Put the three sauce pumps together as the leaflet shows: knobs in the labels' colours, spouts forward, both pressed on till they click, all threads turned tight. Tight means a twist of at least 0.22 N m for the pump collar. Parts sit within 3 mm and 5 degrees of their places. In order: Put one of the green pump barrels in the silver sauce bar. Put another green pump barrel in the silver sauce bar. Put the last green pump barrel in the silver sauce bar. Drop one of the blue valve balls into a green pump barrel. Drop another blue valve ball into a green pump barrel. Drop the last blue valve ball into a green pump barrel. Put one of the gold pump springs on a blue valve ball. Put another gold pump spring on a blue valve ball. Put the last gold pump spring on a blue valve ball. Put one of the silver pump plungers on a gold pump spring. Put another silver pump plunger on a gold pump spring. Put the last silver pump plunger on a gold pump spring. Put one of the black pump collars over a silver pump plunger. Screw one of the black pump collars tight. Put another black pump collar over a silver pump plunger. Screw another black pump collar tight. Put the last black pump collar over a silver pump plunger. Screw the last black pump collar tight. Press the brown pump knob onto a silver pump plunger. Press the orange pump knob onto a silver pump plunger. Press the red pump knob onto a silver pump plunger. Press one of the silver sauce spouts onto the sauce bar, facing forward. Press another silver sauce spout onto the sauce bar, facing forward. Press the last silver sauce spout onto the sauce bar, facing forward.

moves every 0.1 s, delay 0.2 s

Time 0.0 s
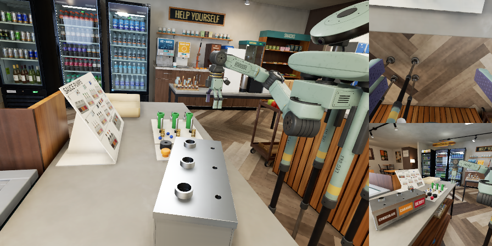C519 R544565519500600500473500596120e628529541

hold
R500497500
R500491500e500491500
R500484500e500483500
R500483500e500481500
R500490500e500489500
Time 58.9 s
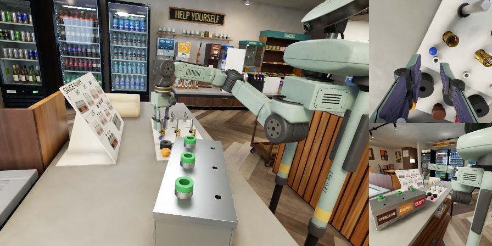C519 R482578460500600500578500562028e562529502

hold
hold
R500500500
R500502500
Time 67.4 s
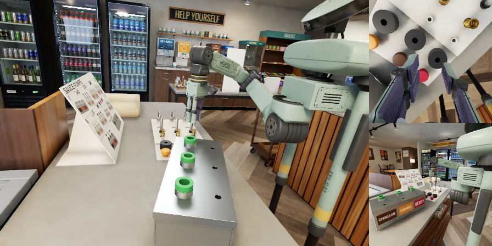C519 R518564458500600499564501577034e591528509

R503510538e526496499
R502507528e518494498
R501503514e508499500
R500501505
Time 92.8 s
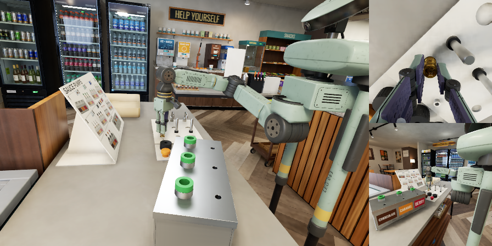C519 R483585471500600500551500586018e566536506

R500500500500500500492
R500497500
R500491500
R500485500
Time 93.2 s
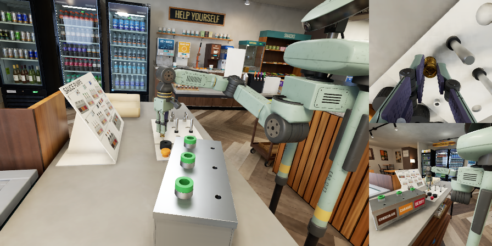C519 R483585471500600500551500586018e566536506

R500484499
R500488499
R500494500
hold
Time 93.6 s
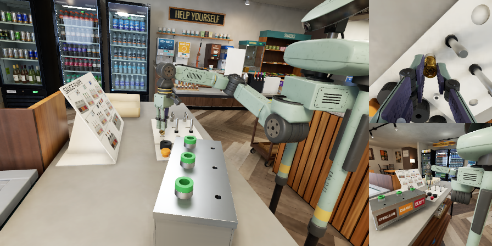C519 R483579471499600500551500586018e566533505

hold
hold
R504495489
R509489477e499489496
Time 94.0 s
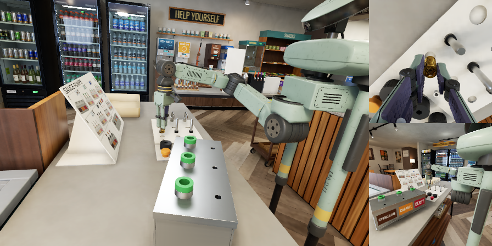C519 R483578471500600500551500586018e566533505

R514483465e498484494
R516479458e495483492
R518477454e492483490
R518477454e491483489
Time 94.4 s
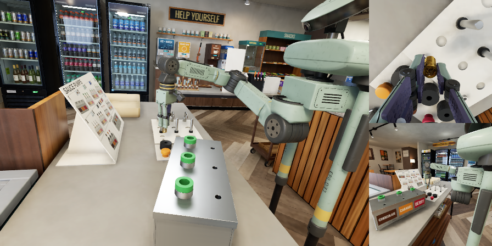C519 R488572458499600500551500586018e565528503

R518478454e490482487
R518477453e489481485
R518477453e488481484
R518477454e487480482
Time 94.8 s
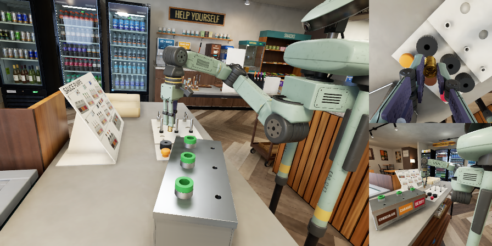C519 R495562438499600501551500586018e561520497

R518477453e481488481
R517478454e476495480
R517478453e475493477
R517480455e473495475
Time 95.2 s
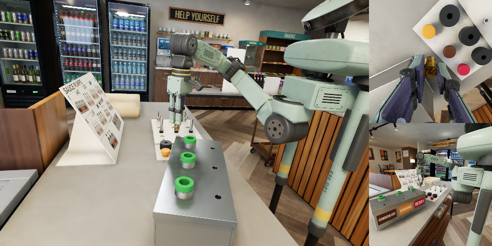C519 R502553418499600500551500586018e553514490

R518484454e475493473
R518489454e474496472
R515495463e476502476
R510500474e482504483
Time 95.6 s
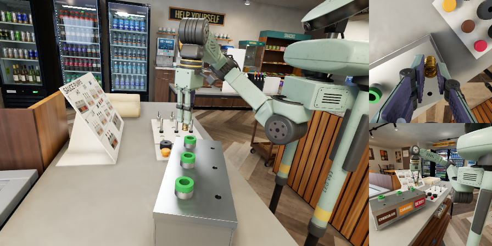C519 R509546399499600500551500586017e542511478

R505502487
hold
R500500500
R499500500
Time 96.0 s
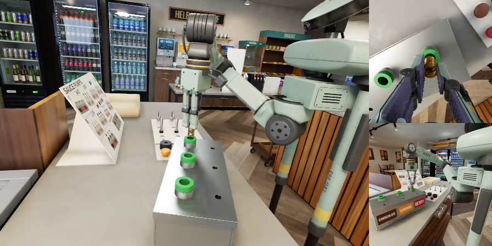C519 R512546392499600500551500586017e538512474

hold
R500502500
R500504500
R500505500
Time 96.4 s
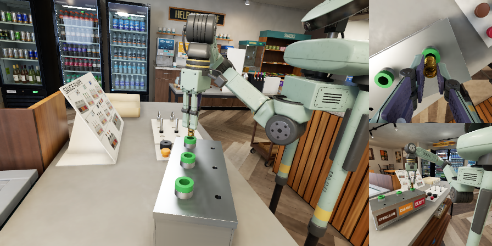C519 R512546391500600500551500586017e538512474

R500506500
R500506500
R500506501
hold
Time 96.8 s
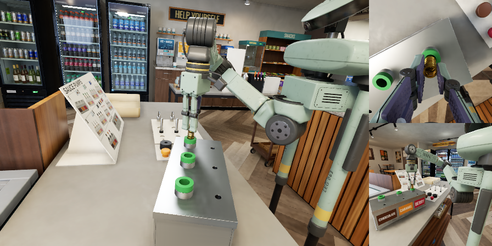C519 R512548391500600500551500586018e537513474

hold
R500502500
R500500500
R499500500
R498501500
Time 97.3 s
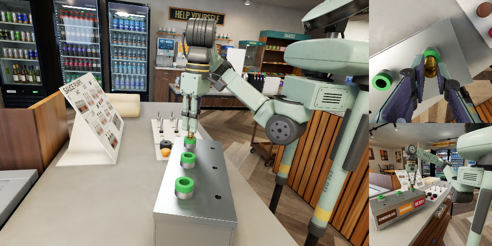C519 R512548391500600500551500586017e537513475

R499501499
R501501498
R502500499
R502500500
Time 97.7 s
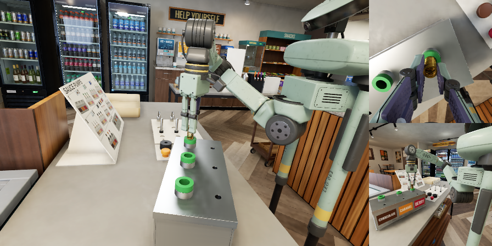C519 R512549391500600500551500586017e537513474

R501500501
R501500502
R500500502
R499500502
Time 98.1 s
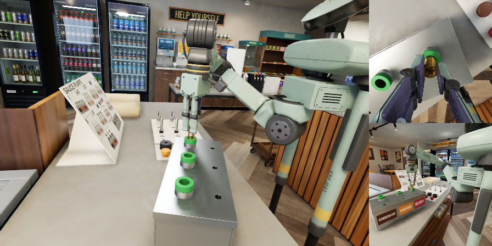C519 R512549391499600500551500586017e537513475

R498500501
R498500500
R498500499
R499500498
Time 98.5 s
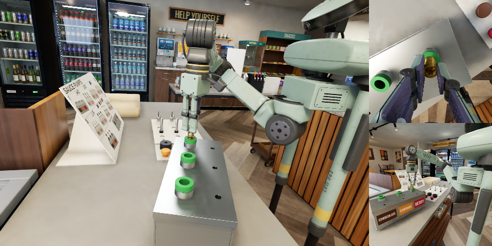C519 R512549392500600500551500586017e537514475

hold
R502500500
R502501500
R501502500
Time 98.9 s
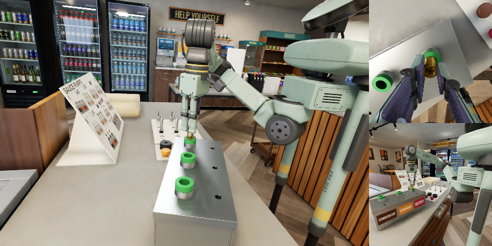C519 R512549391500600500551500586017e537513475

hold
hold
hold
R500506500
R500511500
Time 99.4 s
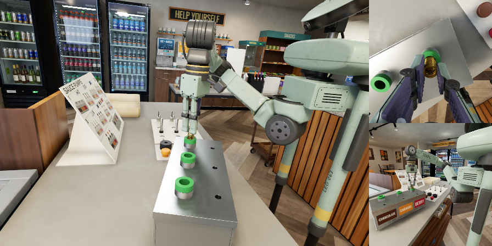C519 R512549391500600500551500586017e537514475

R500513500
R500511500500500500511
hold
R500502500
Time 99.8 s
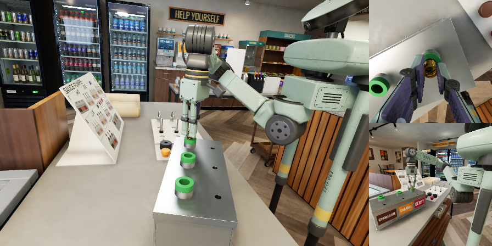C519 R512554391500600500551500586018e536516476

hold
hold
hold
R500495510
R501490522500500500497
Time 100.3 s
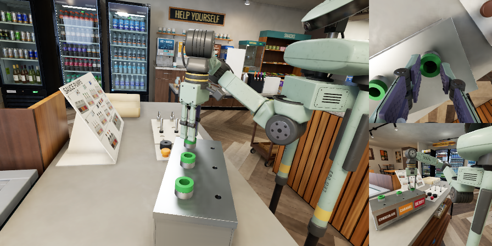C519 R512555391500600500551500586029e536516476

R501492537e520506526
R502498547e526512533
R502503551e528518535
R502506553e536513535
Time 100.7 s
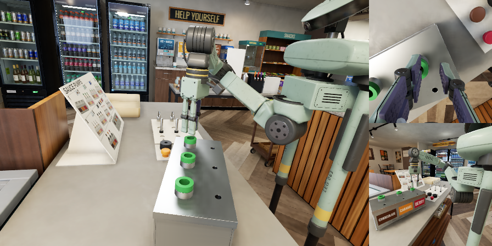C519 R512552403499600500551501586026e544519486

R502508553e542506532
R502508554e547502529
R502509553e546503525
R501509552e546501520
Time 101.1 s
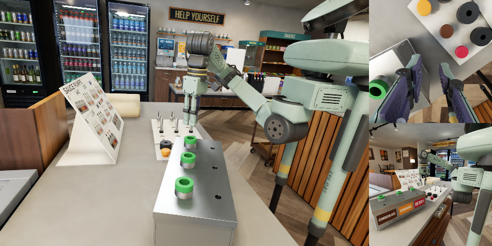C519 R514554425499600499551501586026e562523499

R501509553e545502516
R502508553e540507514
R502509552e540502510
R502509553e537503508
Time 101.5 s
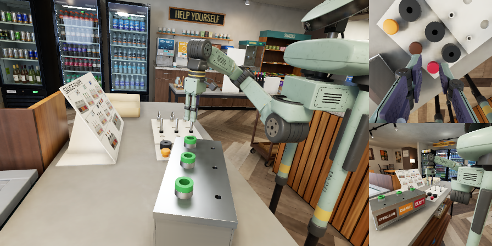C519 R515558447500600499551501586026e581526507

R502508552e534500504
R502509553e532499502
R502509553e526503502
R501508549e518508503
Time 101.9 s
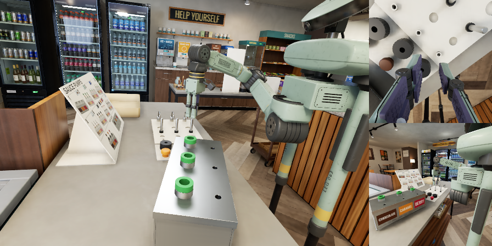C519 R516562470500600499551501586026e596526509

R501507539e515503501
R501505528e513492497
R501502515e508490496
hold
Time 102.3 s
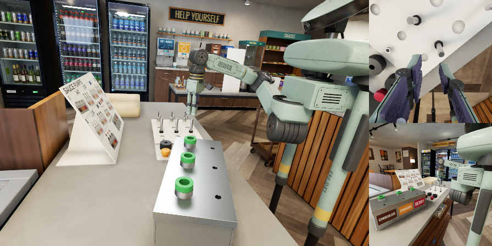C519 R517565488500600499551501586026e603527509

R499500500
hold
hold
hold
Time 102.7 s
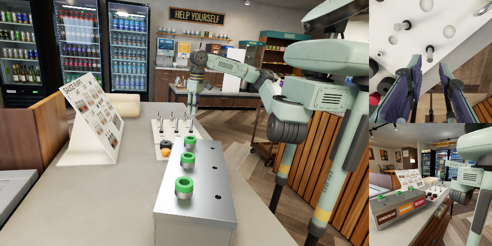C519 R518566491500600500551500586026e604526508

R499513499
R499526499
R499534500
R500533500e502514504
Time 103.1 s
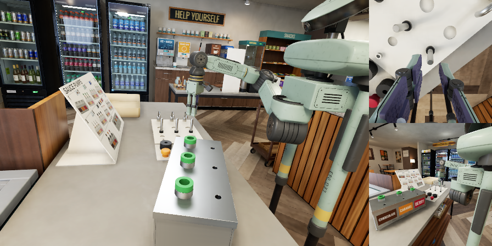C519 R517571491500600500551500586026e604529509

R500524500
R500514500
hold
R500501500
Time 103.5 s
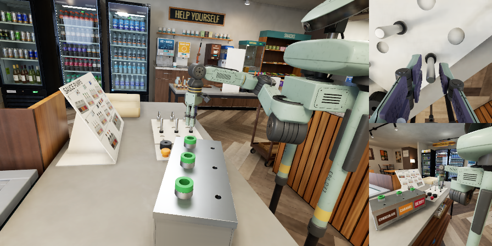C519 R517581491500600500551500586026e604533511

R500500500500500500474
hold
hold
hold
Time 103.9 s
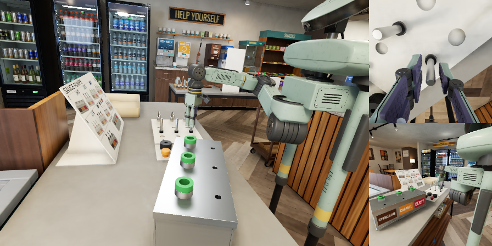C519 R517582491500600500551500586021e604533511

hold
hold
hold
hold
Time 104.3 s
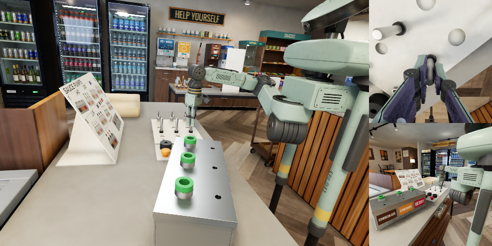C519 R517582491500600500551500586009e604533511

hold
hold
R500499500
R500493500
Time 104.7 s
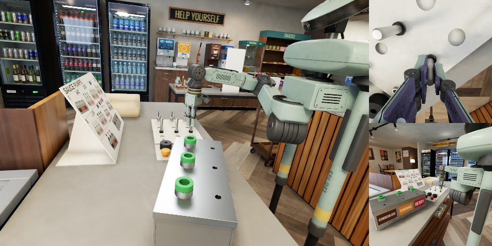C519 R517582491500600500551500586008e604533511

R500487500
R500485500
R500485500
R500491500
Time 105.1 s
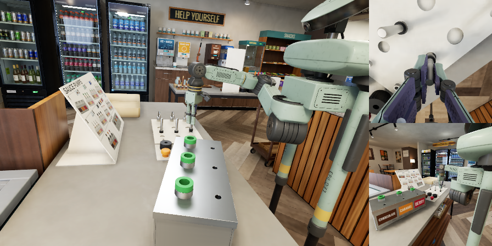C519 R517577491500600500551500586008e604532510

hold
R500500500
hold
R500499497
R500495486e497492498
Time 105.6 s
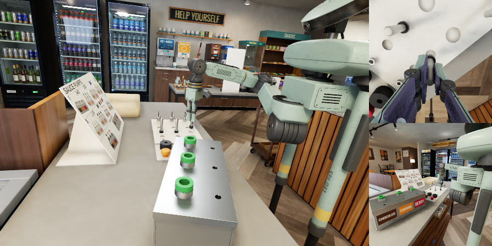C519 R517575491500600500551500586008e604531510

R499490473e492487496
R498484459e486482494
R498481450
R498479446
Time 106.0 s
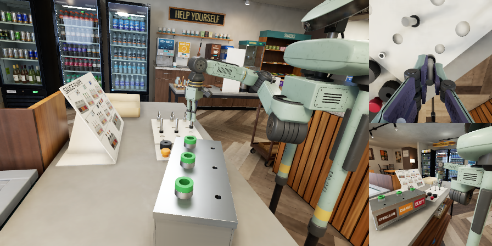C519 R516571481500600500551500586008e601526509

R498479445e471487493
R498480446e467493494
R498480446e465491491
R498480446e459494489
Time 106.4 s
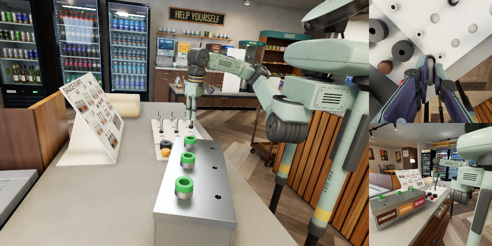C519 R515562458499600501551500586008e589520506

R498479446e460490485
R498479445e461483479
R498479446e458487477
R498479445e456489474
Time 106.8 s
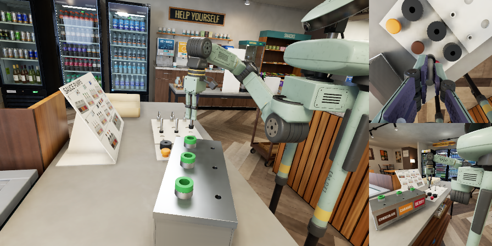C519 R514554435500600501551500586008e573515500

R497481446e454494471
R498480445500500501500e457491466
R498482444e456494462
R498488444e455500460
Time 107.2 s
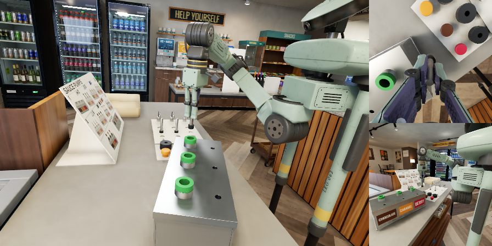C519 R512545412499600501551500586008e554511487

R497495444e458502458
R497499443e465497454
R498500442e467501451
R498500443e472501451
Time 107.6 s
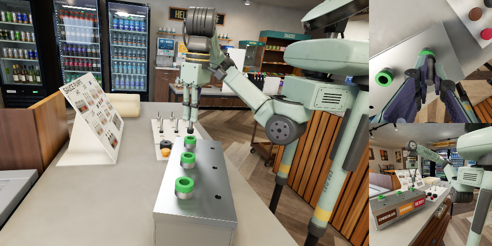C519 R511542388499600501551499586008e536509469

R497501442e477499449
R497500443e478504447
R498500442e481506445
R497501443e489501445
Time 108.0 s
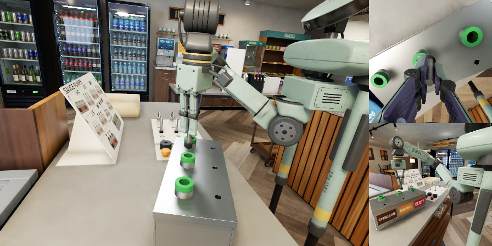C519 R510542363499600501551499586008e524510447

R497501445e495498448
R498502456e498499459
R498502468e500500471
R498502484
